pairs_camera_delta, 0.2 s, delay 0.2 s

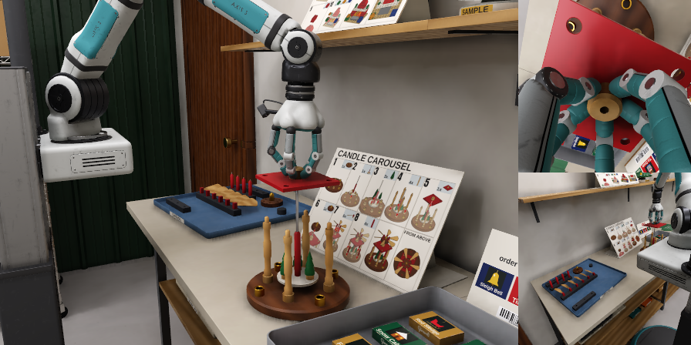R 79 -5 1011, -3 97 22, 100 5 -8, 24, tips 0 -19 145, 19 -5 146, 12 17 146, -12 16 146, -20 -6 146. Base. Camera 506, -2 -98 -22

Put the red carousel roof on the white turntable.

position x=+2 y=+10 z=-1 rotation rx=-0.5 ry=-0.4 rz=-0.4 grip=-14 thumb thumb_x=+0 thumb_y=+17 thumb_z=-11 index index_x=-28 index_y=+7 index_z=-19 middle middle_x=-19 middle_y=-21 middle_z=-18 ring ring_x=+18 ring_y=-24 ring_z=-20 little little_x=+27 little_y=+12 little_z=-19 | base forward=+0 left=+0 turn_left=+0.0
